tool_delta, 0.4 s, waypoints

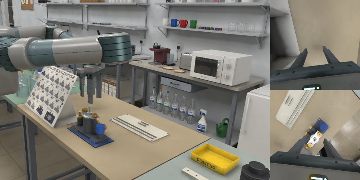R -175 390 1156, 0 100 1, -30 0 -96, 80. L -275 487 1527, 0 100 0, 74 0 67, 70. Base. Camera 590, 1 28 96, 100 -5 0

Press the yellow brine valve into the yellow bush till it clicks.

R604544476499501500500 L500500500 B500500500
